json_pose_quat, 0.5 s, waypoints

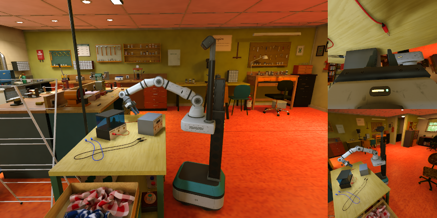R 589 229 96, -66 7 -75, -10 -99 0, 29. Base. Camera -207 1676 569, 33 -91 -26, -94 -34 -1
{"arm": {"position": [0.589, 0.229, 0.096], "rotation": [0.020, -0.933, 0.047, 0.356], "gripper": 0.029}, "base": [0.000, 0.000, 0.000]}

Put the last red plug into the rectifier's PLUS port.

{"arm": {"position": [0.593, 0.213, 0.081], "rotation": [-0.002, -0.934, -0.006, 0.357]}, "base": [0.000, 0.000, 0.001]}
